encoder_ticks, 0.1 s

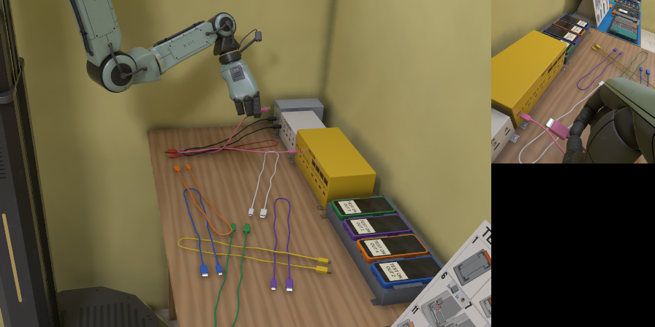R joints -27 6 99 -31 -101 116, 547 116 153, 31 20 -93, 3 -98 -20, 0, tips 22 50 129, 25 66 131, 8 54 77, -13 51 68. Torso joints 815. Base. Camera 158 -1333 830, 22 84 -49, 97 -22 5
1741,2120,3179,1697,895,3363,0,22,50,129,25,66,131,8,54,77,-13,51,68,815,0,0,2048

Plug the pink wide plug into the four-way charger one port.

1741,2121,3185,1696,889,3359,0,25,70,116,29,47,119,8,54,77,-13,51,69,790,0,0,2048
